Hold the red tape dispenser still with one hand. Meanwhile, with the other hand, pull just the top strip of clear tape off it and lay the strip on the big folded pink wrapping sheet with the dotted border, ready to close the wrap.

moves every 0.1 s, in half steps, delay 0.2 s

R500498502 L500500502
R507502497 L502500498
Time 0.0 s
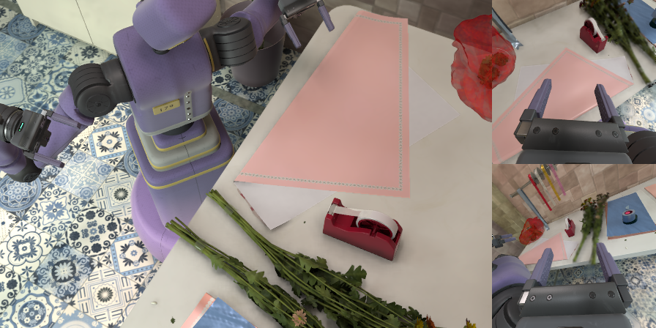C558 R406725402593507464464531412068e359776426 L523733469543550425410515459068e509757533

R520506491500500502500 L503502490500502500500
R539514481499500506500 L509508477500506502500
R559522472499500510500 L515510466500508502500
R550518477499500508500 L512508471500508502500
R521506491e510500483
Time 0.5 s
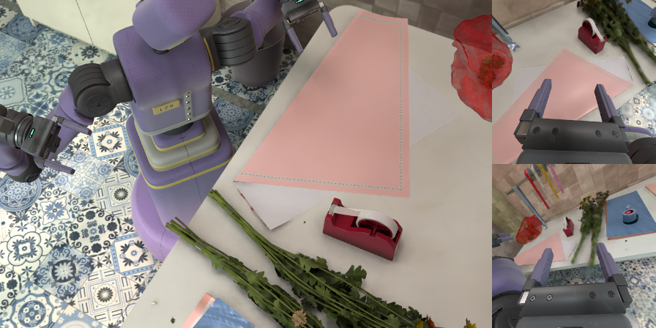C558 R412727398593510464463530412068e360776426 L525734465540550423409515462068e511757532

Re520508477 L500498502
R517504494500500502461e515502480 L505502491500502500460
R556516478499500508500e502488484 L516512462502508502460
R585524468498498512500 L523520441502514502460
R597526469498498512500 L526522433499516504460
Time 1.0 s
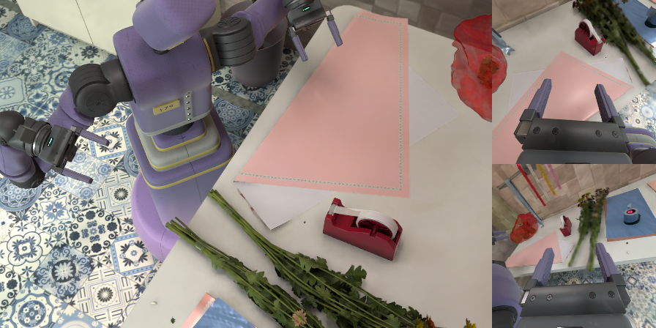C558 R421730394592514464462528412058e362776421 L527736460537551422407514465068e513756531

R596526475499500510500e492438469 L526522433499514504460
R594524481497500510500e517452450 L525520437500514502462
R593522485499500508500e556480431 L525520437499516504500
R597522488499500508500 L527520435501516504500
R600524494499500510500 L527520435502514502500
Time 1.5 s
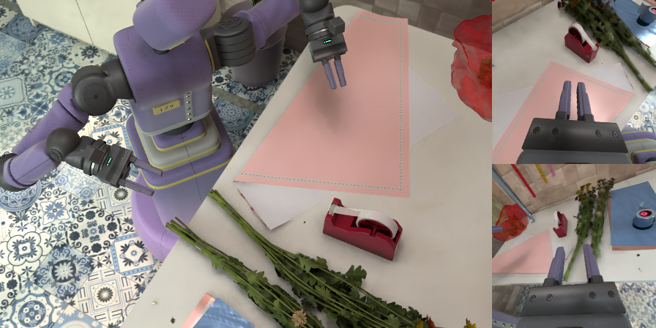C558 R448737386591523465460523411029e362763413 L535742441523553418403511479002e521751525

R601524500498500512500 L525520435499514504500
R600524506496500512500 L525520435499516504500
R600524510496500512500 L526520433499516504500
R600526510499498510500 L526520433499514504500
R599528512498498512500 L526520433500514502500
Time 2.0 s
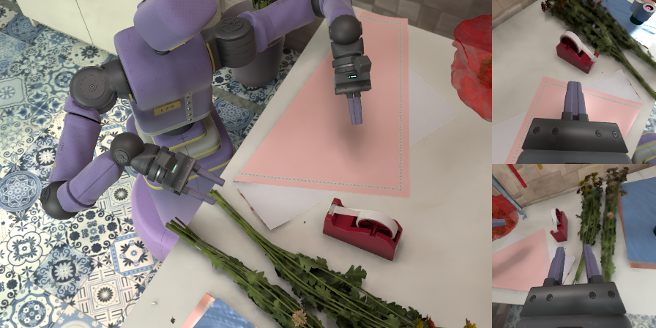C558 R476744385588532465458517411029e389765396 L543748423508555417400507494000e530746514

R597528512498500512500 L524518433500516502500
R597530512498500512500 L523518435499516504500
R595532512498500514500 L523520435501514504500
R595534512498498514500 L523518435500514502500
R592532509498498514500 L521516438499514504500e510492419
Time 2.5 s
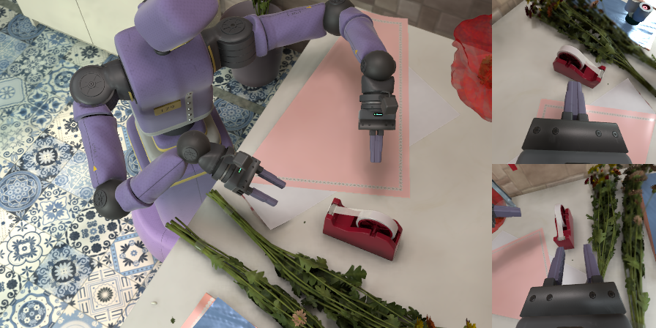C558 R505753388584542465457511410029e416764395 L551755404494556417400503509000e537743497

R586530508498500514500 L520514448499512504500
R572526506498500512500 L514508462500508502500
R550518505499498508500 L506506473500506500500
R528510504499500504500e526480516 L500502484498504500500
L499498494
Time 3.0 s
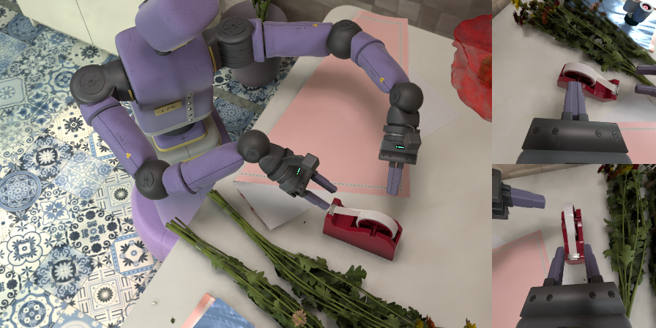C558 R529761389578552465457503410029e438758403 L557760389483556419402499520000e539742478

hold
L496498501
R498500502
hold
hold
R496498501
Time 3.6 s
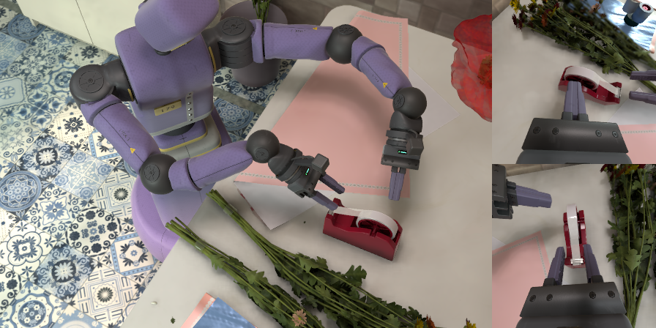C558 R531762389577553465457503410029e441756405 L558760387482555419402500521000e539742475

R493496503 L493496503
R493496503 L493494505
hold
hold
hold
L494504497
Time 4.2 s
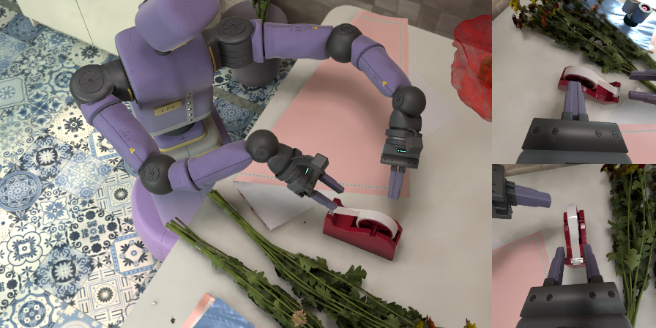C558 R531762389577553465457503410029e441756405 L557760388482555419402500521000e539742476

L493514491
L494524485
L495534481
L494536485
L495530493
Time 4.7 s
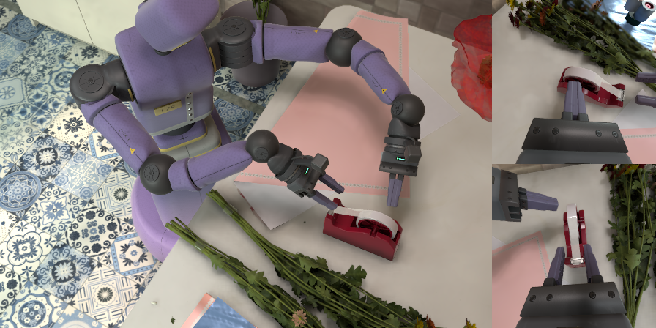C558 R531762389577553465457503410029e441756405 L557764385482555419402500521000e539743474

L496522499
L496512501
L496504501
L496502501
L495504503
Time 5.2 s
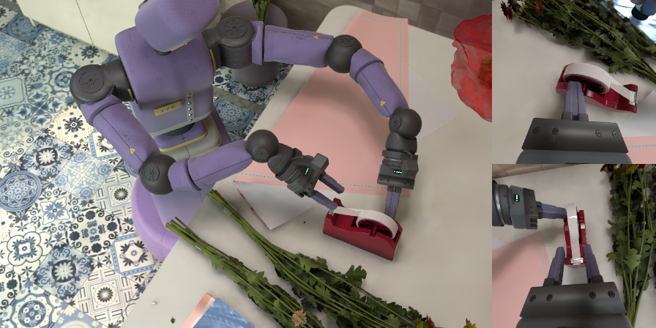C558 R531762389577553465457503410029e441756405 L557771383482555419402500521000e538746472

L495504503
hold
hold
R502506498 L498504502
R508514497e507494505 L496506501
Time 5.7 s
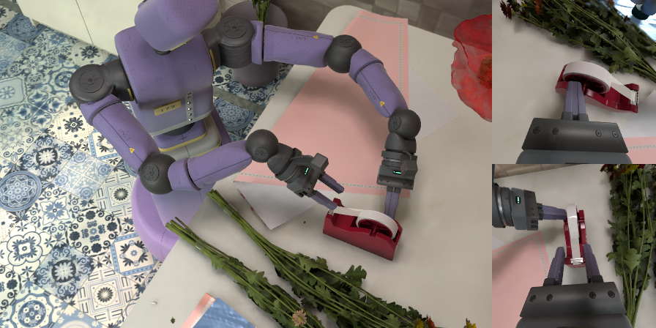C558 R531762389577553465457503410029e441756405 L557772383482555418402500521000e538747472

R515522494e511490508 L496508501
R519526493500498500500
R517524494
R511520495500500500497
R508516497
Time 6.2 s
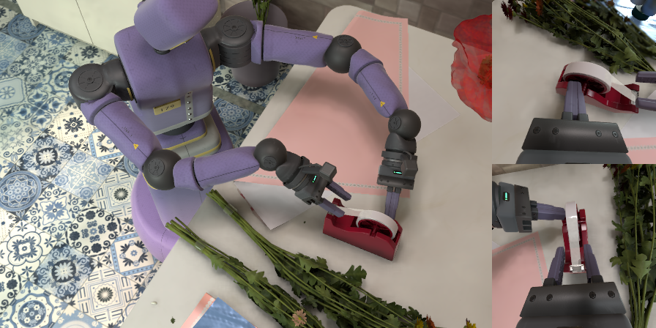C558 R535768388578553466458503409029e443755406 L557772383483554418402500521000e538747472

R507512497
R502506500500500500497 L496506501
Re502494500
R496498501500500500497
L493506503
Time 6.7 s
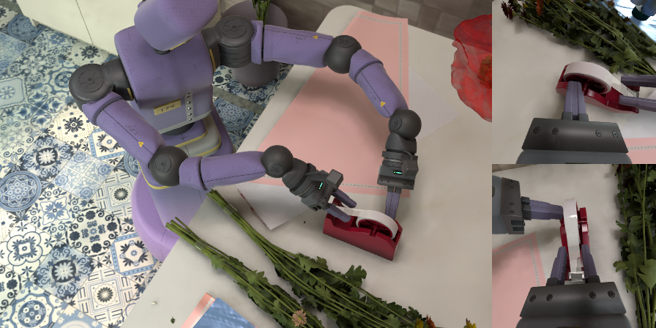C558 R538772387577553466458503409023e446755409 L557772383483554418402500521000e538747472

R496498501500500500497
hold
R495498503500500500497
hold
hold
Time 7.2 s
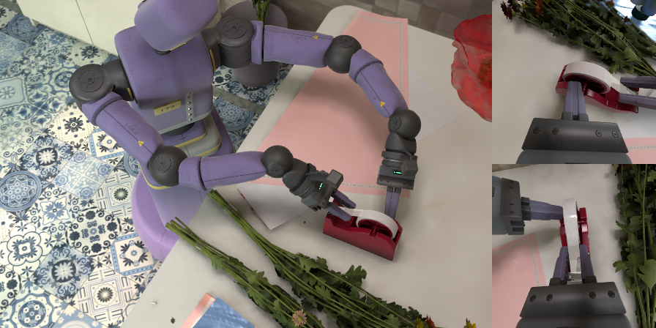C558 R538771386577553466458503409017e445755408 L557772383483554418402500521000e538747472

hold
hold
L496508501
R498496502
R497486504
R495474505
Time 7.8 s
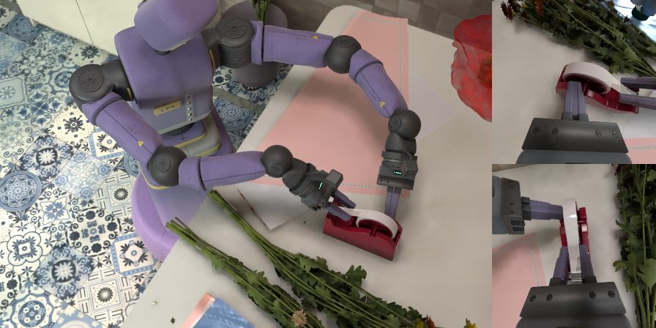C558 R538771386577553465458503410017e445755408 L557772383483554418402500521000e538747472

R490470517500498500500 L495508503
R482472530500496502500
R473486551501494504500
R462506569501490508500
R456518583501488510500
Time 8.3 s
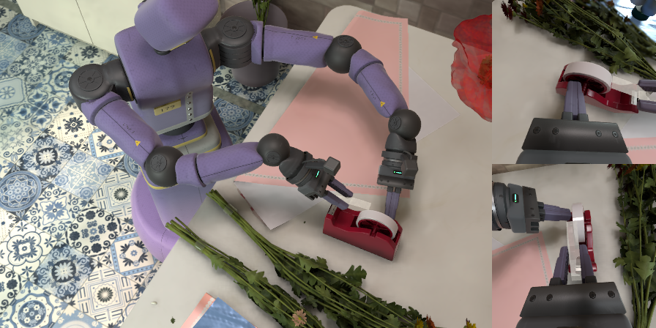C558 R535765391577554467459502409017e444752407 L557772383483554418402500521000e538747472

R453524588503488510500
R451526592503488510500
R451526592503490510500
R451526592503490510500
R452524592503488510500
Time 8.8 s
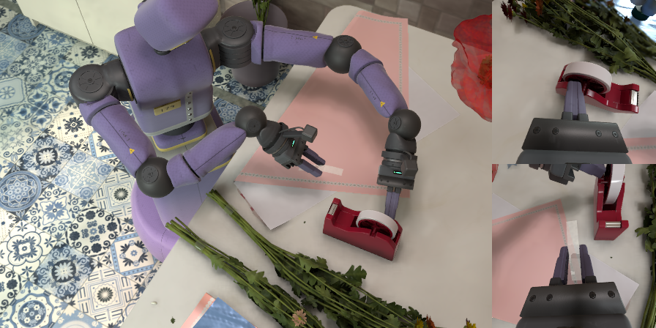C558 R523771414575561475469500405017e439757404 L557772383483554418402500521000e538747472

R453524588505488511500
R456524585503488510500
R465524572503488510500
R478522555503490510500
R498520528501492508500
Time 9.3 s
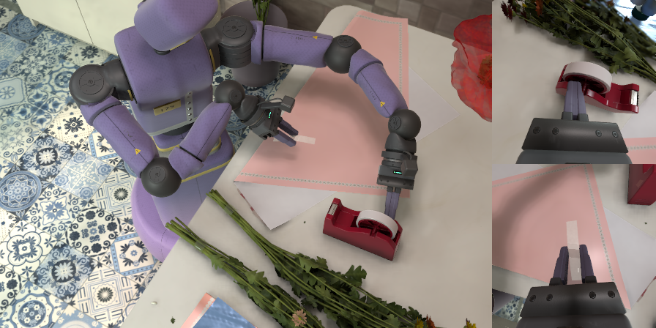C558 R511778438572568484479500402017e441762406 L557772383483554418402500521000e538747472

R518518501501492508500
R538516475503492507500
R550514459503492505500
R553514453501494504500
R553514455499496504500
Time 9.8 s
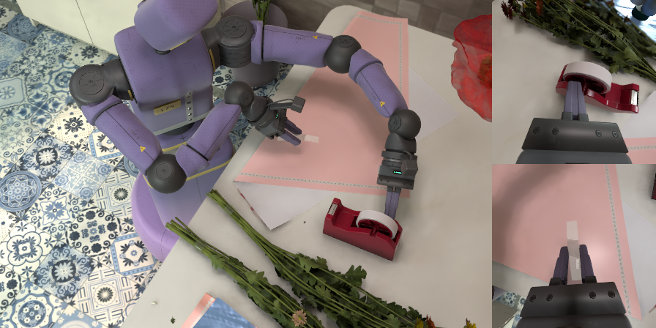C558 R516783439567574491487500401017e443763409 L557772383483554418402500521000e538747472

R539518465
R525524477500498500500
R512524488
R503518494500500498511
R498510498
